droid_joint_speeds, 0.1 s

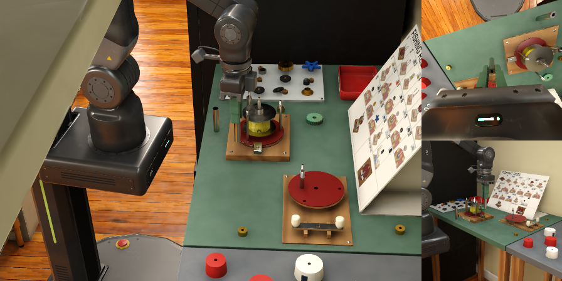R joints 2 14 105 0 61 -3, 404 -81 162, 0 -1 -100, -1 100 -1, 14. Torso joints 464. Base. Camera 729 -1367 1041, -24 78 -58, 96 26 -4

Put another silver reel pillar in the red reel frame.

[-0.58, -0.18, -0.04, 0.02, 0.18, 0.30, 1.00, 0.000, 0.000, 0.000, 0.00]
